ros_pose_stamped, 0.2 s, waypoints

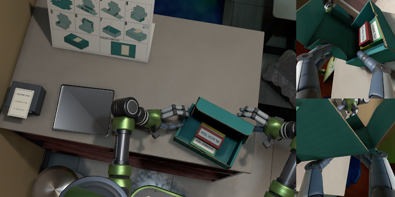R 531 -89 168, 13 94 -31, 23 28 93, 36, tips 0 -27 146, 12 26 146, -12 26 146. L 465 110 122, 38 -91 -17, -40 1 -92, 61, tips 0 38 146, 12 -41 147, -12 -40 147. Base. Camera 134 137 1365, 28 9 -96, 33 -94 0
right_pose: {position: {x: 0.5314, y: -0.0890, z: 0.1678}, orientation: {x: -0.132, y: -0.800, z: -0.586, w: 0.013}}
right_gripper: {position: 0.0359}
right_thumb: {thumb_x: 0.0000, thumb_y: -0.0272, thumb_z: 0.1456}
right_index: {index_x: 0.0115, index_y: 0.0259, index_z: 0.1462}
right_middle: {middle_x: -0.0115, middle_y: 0.0258, middle_z: 0.1464}
left_pose: {position: {x: 0.4649, y: 0.1105, z: 0.1216}, orientation: {x: -0.289, y: 0.709, z: -0.643, w: 0.009}}
left_gripper: {position: 0.0614}
left_thumb: {thumb_x: 0.0000, thumb_y: 0.0379, thumb_z: 0.1457}
left_index: {index_x: 0.0115, index_y: -0.0408, index_z: 0.1466}
left_middle: {middle_x: -0.0115, middle_y: -0.0404, middle_z: 0.1469}
base: {forward: 0.0000, left: 0.0000, turn_left: 0.000}

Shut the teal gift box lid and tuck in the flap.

right_pose: {position: {x: 0.5320, y: -0.0885, z: 0.1677}, orientation: {x: -0.134, y: -0.798, z: -0.587, w: 0.015}}
right_gripper: {position: 0.0358}
right_thumb: {thumb_x: 0.0000, thumb_y: -0.0268, thumb_z: 0.1458}
right_index: {index_x: 0.0115, index_y: 0.0260, index_z: 0.1462}
right_middle: {middle_x: -0.0115, middle_y: 0.0274, middle_z: 0.1467}
left_pose: {position: {x: 0.4647, y: 0.1108, z: 0.1184}, orientation: {x: -0.291, y: 0.709, z: -0.643, w: 0.009}}
left_gripper: {position: 0.0775}
left_thumb: {thumb_x: 0.0000, thumb_y: 0.0539, thumb_z: 0.1447}
left_index: {index_x: 0.0115, index_y: -0.0409, index_z: 0.1466}
left_middle: {middle_x: -0.0115, middle_y: -0.0405, middle_z: 0.1469}
base: {forward: -0.0001, left: 0.0002, turn_left: 0.001}
